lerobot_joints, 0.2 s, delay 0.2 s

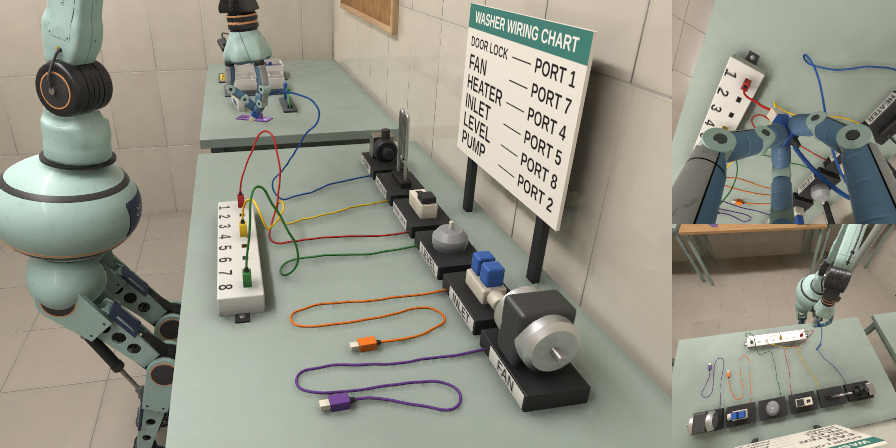R joints 30 1 110 7 58 -33, 359 -190 240, 8 -1 -100, 100 1 8, 7, tips 0 -6 142, 14 5 145, -14 5 145. Torso joints 259. Base. Camera 313 -1347 536, 16 88 -45, 98 -18 0
{"j1.pos": 29.8, "j2.pos": 0.5, "j3.pos": 109.7, "j4.pos": 7.3, "j5.pos": 58.2, "j6.pos": -33.4, "grip.pos": 5, "thumb_x.pos": 0.0, "thumb_y.pos": -5.5, "thumb_z.pos": 142.2, "index_x.pos": 14.5, "index_y.pos": 4.9, "index_z.pos": 145.2, "middle_x.pos": -13.6, "middle_y.pos": 4.7, "middle_z.pos": 145.4, "t1.pos": 259.5, "forward.pos": 0.0, "left.pos": 0.0, "turn_left.pos": 0.0}

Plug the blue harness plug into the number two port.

{"j1.pos": 56.2, "j2.pos": -2.9, "j3.pos": 127.7, "j4.pos": 43.6, "j5.pos": 43.0, "j6.pos": -86.2, "grip.pos": 0, "thumb_x.pos": 0.0, "thumb_y.pos": -0.5, "thumb_z.pos": 139.2, "index_x.pos": -9.5, "index_y.pos": -1.6, "index_z.pos": 131.2, "middle_x.pos": 9.9, "middle_y.pos": -2.8, "middle_z.pos": 130.9, "t1.pos": 259.4, "forward.pos": 0.0, "left.pos": -0.2, "turn_left.pos": 0.0}
